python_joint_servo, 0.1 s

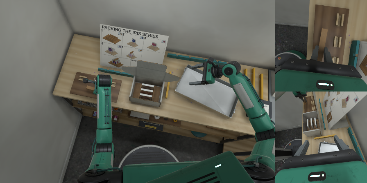R joints 27 42 -27 99 83 -73 -50, 596 -215 255, 18 69 -70, 97 -24 1, 90. L joints 17 4 -1 87 -16 -97 68, 594 344 80, 11 33 -94, 95 -32 -1, 19. Torso joints 827. Base. Camera 163 126 1270, 33 -3 -94, -4 -100 2
right.servo_j([0.480, 0.728, -0.473, 1.735, 1.444, -1.279, -0.866])
right.gripper.move(0.090)
left.servo_j([0.292, 0.069, -0.014, 1.515, -0.272, -1.685, 1.189])
left.gripper.move(0.019)
torso.move(0.827)
base.move(0.000, 0.000, 0.000)

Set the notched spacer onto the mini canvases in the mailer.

left.servo_j([0.296, 0.076, -0.068, 1.629, -0.236, -1.781, 1.091])
left.gripper.move(0.013)
